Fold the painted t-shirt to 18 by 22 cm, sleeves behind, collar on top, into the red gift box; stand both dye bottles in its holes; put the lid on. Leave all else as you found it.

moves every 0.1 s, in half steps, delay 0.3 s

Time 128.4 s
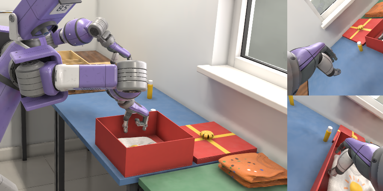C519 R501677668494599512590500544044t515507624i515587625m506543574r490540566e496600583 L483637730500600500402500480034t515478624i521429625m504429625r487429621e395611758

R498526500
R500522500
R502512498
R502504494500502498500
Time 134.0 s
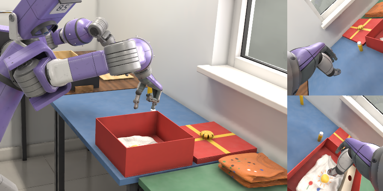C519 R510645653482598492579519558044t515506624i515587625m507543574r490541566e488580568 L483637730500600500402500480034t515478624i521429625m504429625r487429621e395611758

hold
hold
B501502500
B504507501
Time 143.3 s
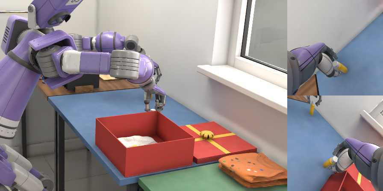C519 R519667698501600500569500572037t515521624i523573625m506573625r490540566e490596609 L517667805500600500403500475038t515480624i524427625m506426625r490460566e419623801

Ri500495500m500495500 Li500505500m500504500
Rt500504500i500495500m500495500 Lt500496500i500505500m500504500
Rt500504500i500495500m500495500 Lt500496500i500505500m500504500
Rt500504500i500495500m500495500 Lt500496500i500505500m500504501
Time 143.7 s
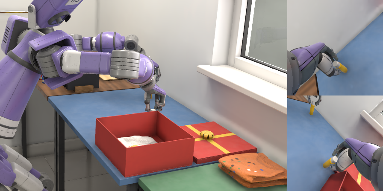C519 R519667698501600500569500572027t515525624i523567625m506567625r490540566e490596609 L518667805500600500403500475029t515476624i524434625m506431625r490460566e419623801

Rt500504500i500495500m500495500 Lt500496500i500506500m501504501
Rt500499500m500497500 Lt500496500i500506500m501504500
Rt500506499i500497499m500498499r500500499 Lt500501500i499501500m500506500
R500502500t501514496i499495498m499496497r500500497 Lm500506500
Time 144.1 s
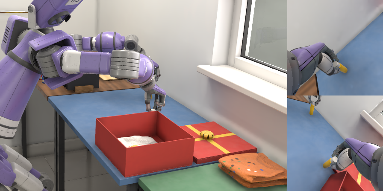C519 R519667698501600500569500572017t515529624i524561626m506561626r490540566e490596609 L518667805500600500403500475019t515471624i524439626m506436625r490460566e419623801

Rt502520494i499494497m499494496 Lt500495499i499504499m500501499
Rt502517494i499493497r500500497 Lt501486497i499508498m500502498r500500498
Rt501517495i498491497m500491497r500500497 Lr500500497
Rt501516495i498490497 Lt501486497m499504498
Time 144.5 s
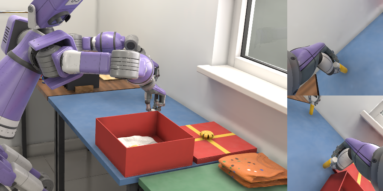C519 R519667698501600500569500572015t515530624i524560626m506560625r490540564e490596609 L518667805500600500403500475017t515473625i523441626m506441626r490460566e419623801

Rr500500497 Lt502487496i498508497m499505497r500500497
Lr500500497
Rr500501497 Li498509497m500505498
Lr500499497
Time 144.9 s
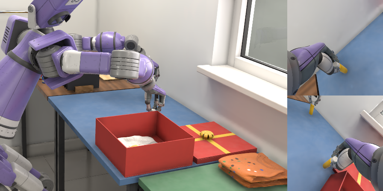C519 R519667698501600500569500572014t515531624i524560625m506560625r490540561e490596609 L517667805500600500403500475014t514470625i524442626m506439625r490460563e419623801

hold
Rr500501498
Lr500499497
hold
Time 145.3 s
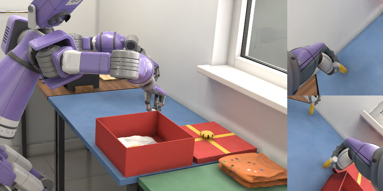C519 R519667698501600500569500572014t515531624i524560625m506559625r490541558e490596609 L518667805500600500403500475014t515470624i524442626m506440625r490459559e419623801

hold
hold
hold
hold
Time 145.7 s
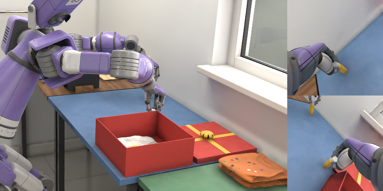C519 R519667698501600500569500572014t515531624i524560625m506559625r490542556e490596609 L518667805500600500403500475014t515470624i524442626m506440625r490458556e419623801

hold
R500486500 L500486500
R500470500 L500470500
R500458502 L500458500
R500456502 L498458500
R500458502500498500500 L498458498
R500462502500496500500e494492492 L498460496
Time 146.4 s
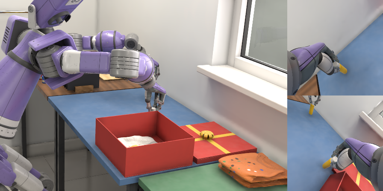C519 R519663698501600500569500572014t515531624i524560625m506559625r490542556e489594608 L518663805500600500403500475014t515470624i524442626m506440625r490458556e419621801

R498462504500496500500e496494496 L494462492500502500500
R498460504500496500500 L488460490
R498458506500496500500 L480460484
R498458510500494500500 L476458476
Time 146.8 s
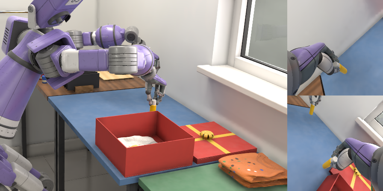C519 R519654698501600500568499574014t515531624i524560625m506559625r490542556e488591607 L517654804500600500403500475014t515470624i524442626m506440625r490458556e419618802

R496460512500494500500 L470458470500502500500
R496462512500496500500 L466462468
R496464514500496500500 L460464462
R496466514500496500500 L456466456i498510497m500504499r500499500e474484514
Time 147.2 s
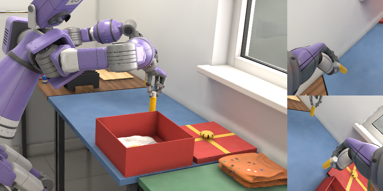C519 R518646700501600500565499576014t515531624i524560625m506559625r490542556e487588608 L513645800500600500403500476014t515470624i524442626m506440625r490458556e416615804

R494470516500494500500 L452470452t502486496i498510496e472484514
R494476516 L450476452500502502500t503485496i498511496m500505498e474486512
R494480518500496500500 L448480450t503483495i498512495m500506497
R494484518500496500500 L448484450498502500500t503482495
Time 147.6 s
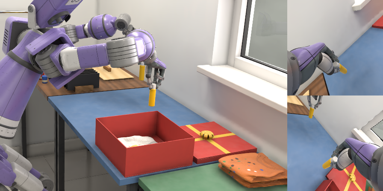C519 R517638703501600500563499578014t515531624i524560625m506559625r490542556e487584610 L504638792501600501403501476014t515470624i524442626m506440625r490457556e410612807

R494488516500496500500 L450488450498502500500
R496492516500496500500 L452492454
R496496516 L456494456
R496498512500498500500 L462496464
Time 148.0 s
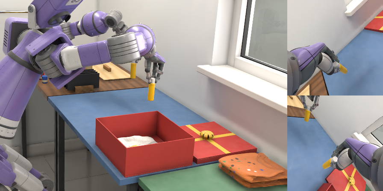C519 R516634706501600500560500580014t515531624i524560625m506559625r490542556e488582613 L493634781501600500403501477014t515470624i524443626m506440625r490457556e405611809

R496500506 L478500480
L494500492
L500500498
R502500500
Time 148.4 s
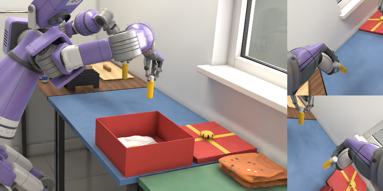C519 R515634709501600500559500581014t515531624i524560625m506559625r490542556e489581615 L484633773501600500403501478014t515470624i524443626m506440625r490457556e403611810

hold
B500498499
B500495498
B499490496
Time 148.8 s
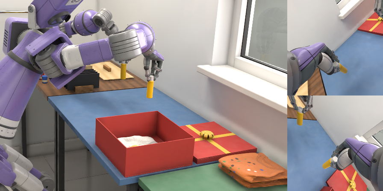C519 R515634709501600500559500581014t515531624i524560625m506559625r490542556e489581615 L484633772500600500402500478014t515470624i524443626m506440625r490457556e403611810

R500500498 B498485495
B497480493
B496476492
Lt504482494i497513495 B496473490
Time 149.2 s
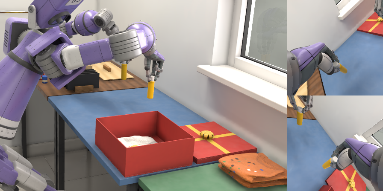C519 R516634706501600500559500581014t515531624i524560625m506559625r490542556e490581611 L486633769500600500402500479014t515470624i524443626m506440625r490457556e406611806

B496470489
B495467488
B495465488
B494463487
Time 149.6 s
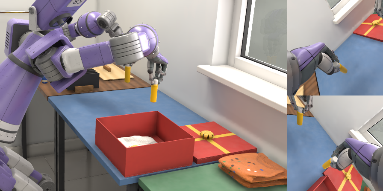C519 R520634693501600500561500579014t515531624i524560625m506559625r490542556e491581597 L491633756500600500402500481014t515470624i524443626m506440625r490457556e413611795

B494462486
B494461486
B494461486
B494462486
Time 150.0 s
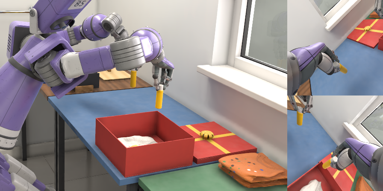C519 R525634673501600500564500577014t515531624i524560625m506559625r490542556e492581578 L499633738500600500401500485014t515470624i525443626m507440625r490457556e422611779

B495463486
B495464487
B495466488
B495469489
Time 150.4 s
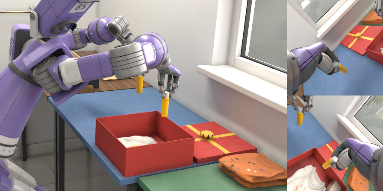C519 R529634651501600500567500574014t515531624i524560625m506559625r490542556e493581558 L506633717500600500401500489014t515470624i525443626m507440625r490457556e431611761

B496471490
B496474491
B497478492
B497482493
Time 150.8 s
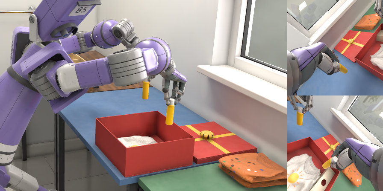C519 R533634633501600500570500572014t515531624i524560625m506559625r490542556e493581541 L511633699500600500400500492014t515470624i525443626m507440625r490457556e437611747

B498487495
B499492497
B500496498
hold
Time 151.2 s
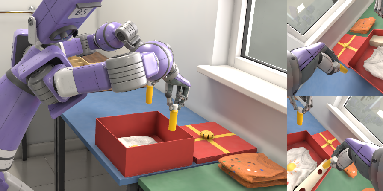C519 R534634621501600500571500570014t515531624i524560625m506559625r490542556e493581532 L515633688500600500400500495014t515470624i525443626m507440625r490457556e441611738

hold
hold
hold
R498508500
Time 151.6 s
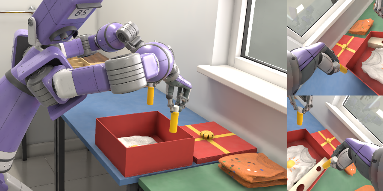C519 R535634619501600500572500570014t515531624i524560625m506559625r490542556e493581530 L515633686500600500400500495014t515470624i525443626m507440625r490457556e442611737

R496516502500498500500
R494524502500496500500
R494526502500496500500
R496528502500496502500
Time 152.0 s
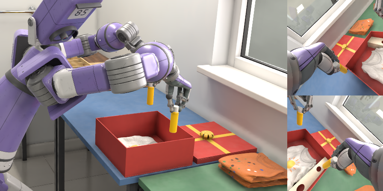C519 R534635619501600500572500570014t515531624i524560625m506559625r490542556e493581530 L515633686500600500400500495014t515470624i525443626m507440625r490457556e442611737

R496530502
R498534500500498500500
R498532500 Lt504482495m500505499
R500532500500498500500
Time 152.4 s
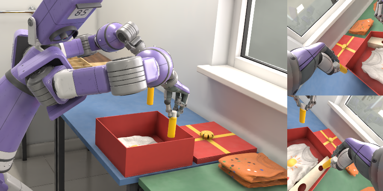C519 R533640619500600500570500572014t515531624i524560625m506559625r490542556e494583531 L515633686500600500400500495014t515470624i525443626m507440625r490457556e442611737

R500528500
R500524500t500516496m500491496r500501500
R500520500
hold
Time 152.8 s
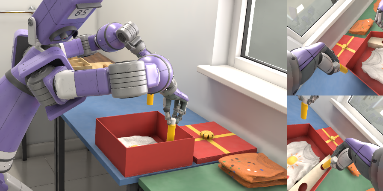C519 R533647619500600500569500573014t515531624i524560625m506559625r490542556e495586531 L515633686500600500400500495014t516470624i525443626m507440626r490457556e442611737

R500504500
hold
hold
hold
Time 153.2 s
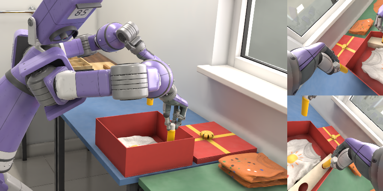C519 R533651619500600500569500573014t515530625i524559625m507559625r490543556e495586531 L515633686500600500400500495014t516470625i525443626m507440626r490457556e442611737

hold
R498500498t502517494
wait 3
R502502500
R504504500
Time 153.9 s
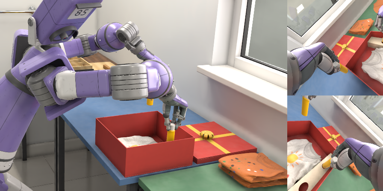C519 R533651619500600500569500573014t515530624i524559625m507559625r490543556e495587531 L515633686500600500400500495014t516470625i525443626m507440626r490457556e442611737

R502508502
R500510502
R500512500
R500512500502500500500
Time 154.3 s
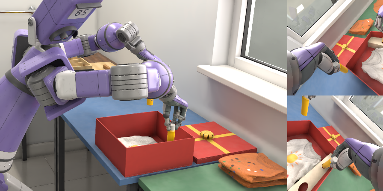C519 R533651619500600500569500573014t515530624i524559625m507559625r490543556e495587531 L515633686500600500400500495014t516470625i525443626m507440626r490457556e442611737

R500510500
R500510500
R500510500
R500510500
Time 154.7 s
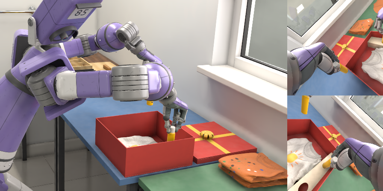C519 R533654619500600500569500573014t515530624i524559625m507559625r490543556e496588531 L515633686500600500400500495014t516470625i525443626m507440626r490457556e442611737

R500510500
R498510500e502512498
R500510500
R500508500
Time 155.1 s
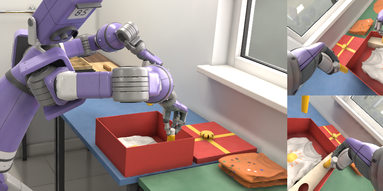C519 R533656619500600501569500573014t515530624i524559625m507559625r490543556e496589531 L515633686500600500400500495014t516470625i525443626m507440626r490457556e442611737

hold
R498502500
hold
hold
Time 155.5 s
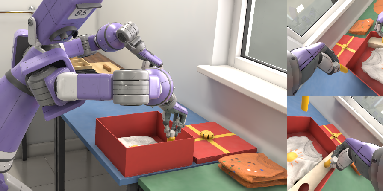C519 R533658619500600501569500573014t515530624i524559625m507559625r490543556e497590531 L515633686500600500400500495014t516470625i525443626m507440626r490457556e442611737

R500504500
R500508500
R500510500
R500512500
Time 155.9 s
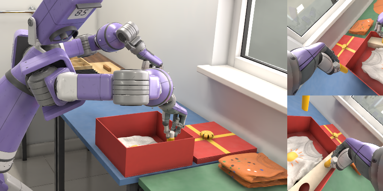C519 R533658619500600501569500573014t515530624i524559625m507559625r490543556e497591531 L515633686500600500400500495014t516470625i525443626m507440626r490457556e442611737

R500514500
R500516502 Lm500506497
R500516502
R498516500
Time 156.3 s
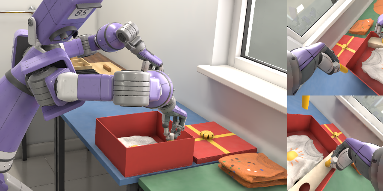C519 R533661619500600501569500573014t515530624i524559625m507559625r490543556e497592531 L515633686500600500400500495014t516470625i525443626m507440626r490457556e442611737

R500514500
R500512500
R500512500t503517495
R500510500
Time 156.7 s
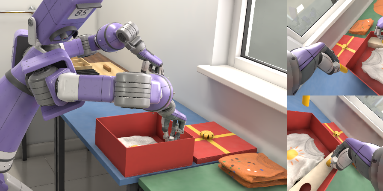C519 R533664620500600501569500573014t515530624i524559625m507559625r490543556e498593532 L515633686500600500400500495014t516470625i525443626m507440625r490457556e442611737

hold
hold
Rt501513496i499493498m499494497
Rt500504499i499498499m500498499
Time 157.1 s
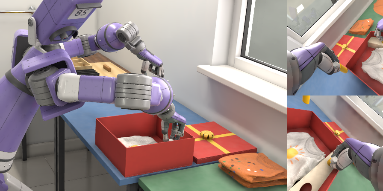C519 R533666620500600501569500573014t516530624i524559625m507559625r490543556e498594532 L515633686500600500400500495014t516470625i525443626m507440625r490457556e442611737

Rt500499500i500501500m500501500
Rt500499500i500501500
Rt500498500i500502500m500502500
Rt500498500i500502500m500503500
Rt500495500i500507500m500508500r500499502
Rt500494500i500508500m500509500r500499505
Rt499497500r500497506
Rr500498506
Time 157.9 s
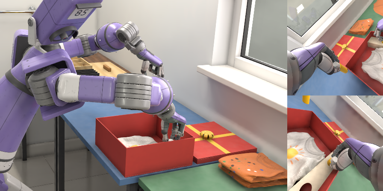C519 R533666620500600501569500573020t516527624i524562625m507562625r490543556e498594532 L515633686500600500400500495014t516470625i525443626m507440625r490457556e442611737

Rr500499505
hold
Rr500500502
hold
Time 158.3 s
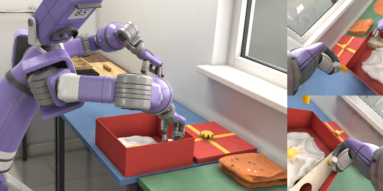C519 R533666620500600501569500573032t515523624i524570625m507570625r490540563e498594532 L515633686500600500400500495014t516470625i525443626m507440625r490457556e442611737

Rr500500501
R500498500
R498486500
R498472500
R500462500
R500456500
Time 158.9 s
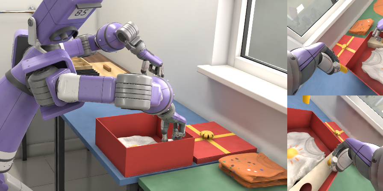C519 R533666620500600501569500573032t515523624i524570625m507571625r490540566e498593532 L515633686500600500400500495014t516470625i525443626m507440625r490457556e442611737

R500452500
R500448498500498500500
R502448488498494500500e486488486
R504448476498492500500
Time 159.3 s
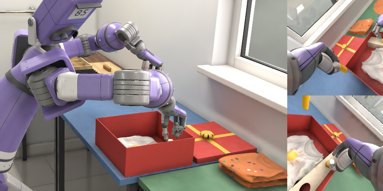C519 R533657620500600501569500573032t515523624i524570625m507571625r490540566e496589531 L515633686500600500400500495014t516470625i525443626m507440625r490457556e442611737

R504450458500490500500
R506454446500488500500
R506464440500488500500
R506474438500488500500
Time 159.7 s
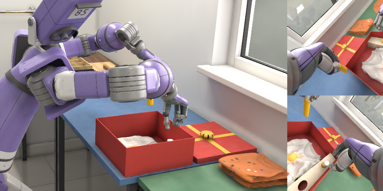C519 R533646616500600500565500576032t515523624i524570625m507571625r490540566e491587526 L515633686500600500400500495014t516470625i525443626m507440625r490457556e442611737

R504484440498484500500
R504488440498480500500
R504492438500478502500
R504494438500478502500
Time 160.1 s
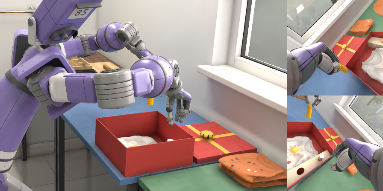C519 R534639603501600500558499581032t515523624i524570625m507571625r490540566e484590517 L515633686500600500400500495014t516470625i525443626m507440625r490457556e442611737

R502494438500478500500
R502496440498480500500
R502498440498482500500
R502498442500482500500
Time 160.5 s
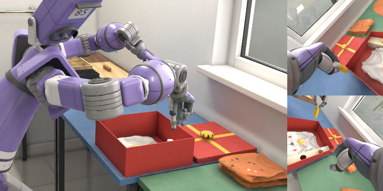C519 R535638590500600500545500589032t515523624i524570625m507571625r490540566e477595511 L515633686500600500400500495014t516470625i525443626m507440625r490457556e442611737

R500498446500484500500
R500498450498484500500
R500498456498486500500
R500500462500490502500
